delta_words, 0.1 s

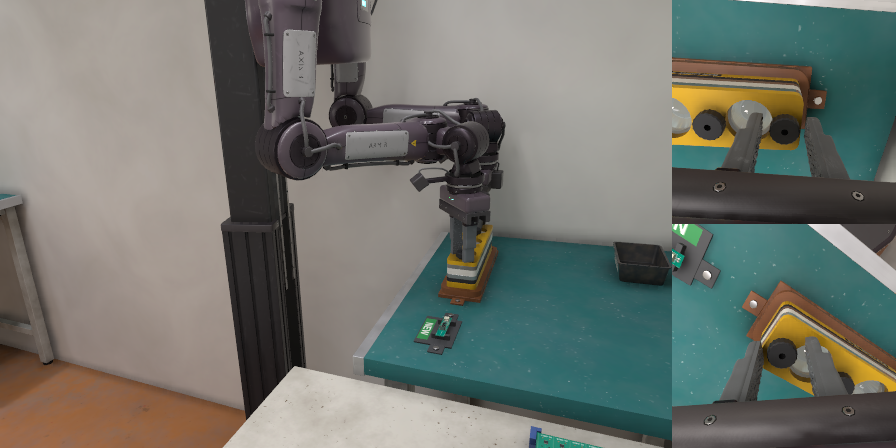R 222 358 894, 0 100 0, -25 0 97, 36. L 305 358 1081, 0 100 0, 43 0 90, 36. Base. Camera 446, -2 31 95, 100 5 0

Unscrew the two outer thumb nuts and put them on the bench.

R right 1 cw 15 close 21 L right 0 cw 15 close 21 B500500500
